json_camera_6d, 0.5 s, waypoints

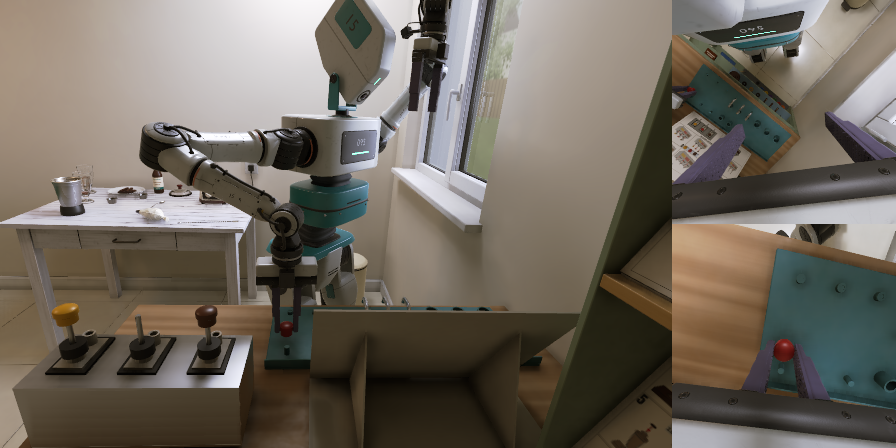R -115 235 797, -5 94 32, 99 1 14, 30. L 246 -330 968, -5 94 33, 58 -24 78, 128. Base. Camera 539, 5 -94 -33
{"right": {"position": [-0.115, 0.235, 0.797], "rotation": [-0.132, -0.329, 0.935, 0.990, 0.006, 0.142], "gripper": 0.030}, "left": {"position": [0.246, -0.330, 0.968], "rotation": [-0.810, -0.233, 0.539, 0.585, -0.237, 0.776], "gripper": 0.128}, "base": [0.000, 0.000, 0.000]}

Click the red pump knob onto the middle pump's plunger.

{"right": {"position": [-0.210, 0.148, 0.644], "rotation": [-0.083, -0.328, 0.941, 0.995, 0.025, 0.096], "gripper": 0.000}, "left": {"position": [0.246, -0.330, 0.968], "rotation": [-0.810, -0.233, 0.539, 0.585, -0.237, 0.776], "gripper": 0.128}, "base": [0.000, 0.000, -0.001]}
